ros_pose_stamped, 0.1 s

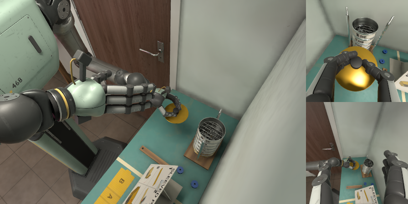R 471 1 648, 35 82 -45, 93 -33 12, 126, tips 0 -75 145, 23 74 147, 0 74 147, -23 74 147. L 545 222 238, 78 -1 -63, -2 -100 0, 24, tips 0 20 144, 23 -8 143, 0 -22 147, -23 -78 145. Base. Camera 657 -249 988, -25 53 -81, 94 35 -6
right_pose: {position: {x: 0.4712, y: 0.0005, z: 0.6478}, orientation: {x: -0.676, y: -0.516, z: -0.458, w: 0.258}}
right_gripper: {position: 0.1261}
right_thumb: {thumb_x: 0.0000, thumb_y: -0.0753, thumb_z: 0.1451}
right_index: {index_x: 0.0230, index_y: 0.0736, index_z: 0.1467}
right_middle: {middle_x: 0.0000, middle_y: 0.0736, middle_z: 0.1467}
right_ring: {ring_x: -0.0230, ring_y: 0.0736, ring_z: 0.1467}
left_pose: {position: {x: 0.5454, y: 0.2222, z: 0.2378}, orientation: {x: 0.903, y: -0.008, z: 0.429, w: 0.002}}
left_gripper: {position: 0.0240}
left_thumb: {thumb_x: 0.0000, thumb_y: 0.0198, thumb_z: 0.1444}
left_index: {index_x: 0.0230, index_y: -0.0079, index_z: 0.1433}
left_middle: {middle_x: 0.0000, middle_y: -0.0219, middle_z: 0.1473}
left_ring: {ring_x: -0.0230, ring_y: -0.0780, ring_z: 0.1448}
base: {forward: 0.0000, left: 0.0000, turn_left: 0.000}

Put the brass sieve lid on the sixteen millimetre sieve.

right_pose: {position: {x: 0.4715, y: 0.0006, z: 0.6475}, orientation: {x: -0.676, y: -0.517, z: -0.459, w: 0.257}}
left_pose: {position: {x: 0.5894, y: 0.2237, z: 0.2649}, orientation: {x: 0.903, y: -0.008, z: 0.429, w: 0.002}}
left_gripper: {position: 0.0094}
left_thumb: {thumb_x: 0.0000, thumb_y: 0.0108, thumb_z: 0.1414}
left_index: {index_x: 0.0230, index_y: -0.0089, index_z: 0.1434}
left_middle: {middle_x: 0.0000, middle_y: -0.0074, middle_z: 0.1422}
left_ring: {ring_x: -0.0230, ring_y: -0.0787, ring_z: 0.1446}
base: {forward: 0.0001, left: 0.0000, turn_left: 0.000}
